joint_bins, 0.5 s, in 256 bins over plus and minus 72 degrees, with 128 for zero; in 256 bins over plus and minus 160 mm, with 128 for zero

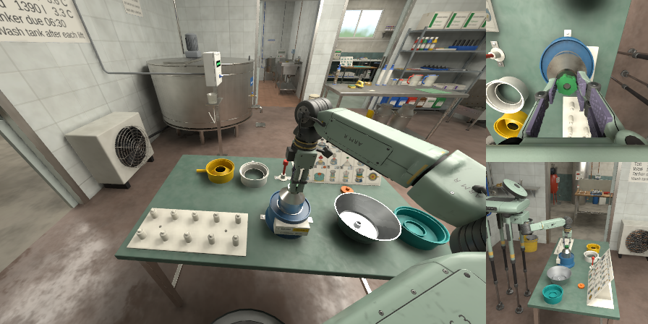R joints 74 112 -79 103 -66 95 121, 669 -149 201, 0 0 -100, -100 -2 0, 34. Torso joints 607. Base. Camera 244 5 587, 81 5 -58, 6 -100 0

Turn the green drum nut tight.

128 128 128 128 128 128 128 97 128 128 128 128
